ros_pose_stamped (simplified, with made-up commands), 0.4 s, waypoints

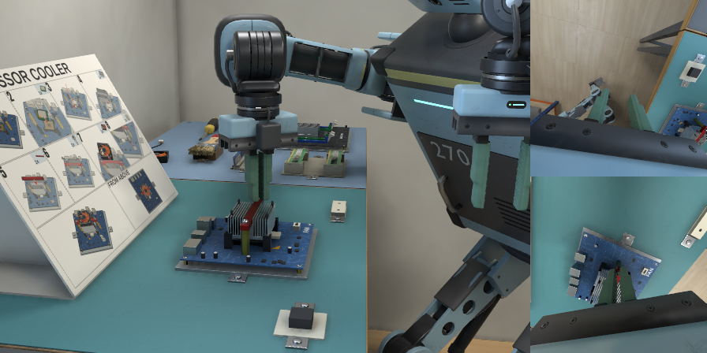R 531 -26 74, 0 1 -100, -100 1 0, 8. L 400 314 148, -1 0 -100, 81 -59 0, 34. Base. Camera 912 748 348, -43 -86 -28, -89 45 1
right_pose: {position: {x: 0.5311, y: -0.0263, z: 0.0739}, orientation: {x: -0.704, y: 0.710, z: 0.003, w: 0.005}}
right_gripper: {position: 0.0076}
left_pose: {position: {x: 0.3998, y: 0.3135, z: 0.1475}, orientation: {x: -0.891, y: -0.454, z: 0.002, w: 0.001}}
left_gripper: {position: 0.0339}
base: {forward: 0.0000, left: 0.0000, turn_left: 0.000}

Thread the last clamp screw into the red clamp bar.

right_pose: {position: {x: 0.5309, y: -0.0264, z: 0.0750}, orientation: {x: -0.687, y: 0.727, z: 0.003, w: 0.005}}
right_gripper: {position: 0.0226}
left_pose: {position: {x: 0.4001, y: 0.3135, z: 0.1478}, orientation: {x: -0.891, y: -0.454, z: 0.002, w: 0.001}}
base: {forward: 0.0001, left: 0.0002, turn_left: 0.000}
